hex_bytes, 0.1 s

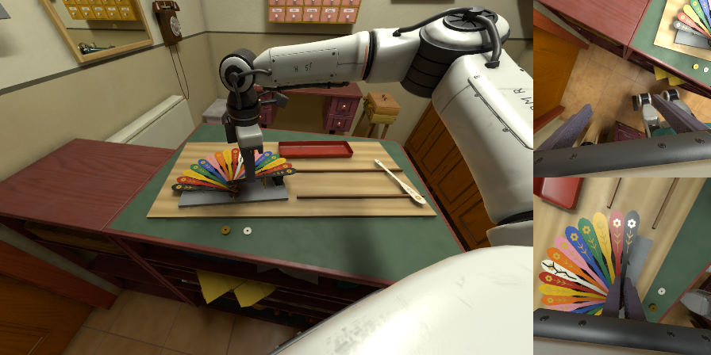R -45 349 367, 0 100 0, 26 0 -97, 8. L -408 139 78, 0 100 0, 91 0 41, 128. Base. Head -24 44. Camera 430, 0 69 72, 100 0 0

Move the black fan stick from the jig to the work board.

8018007E0800800800FFF800800800800800800000800800800800800
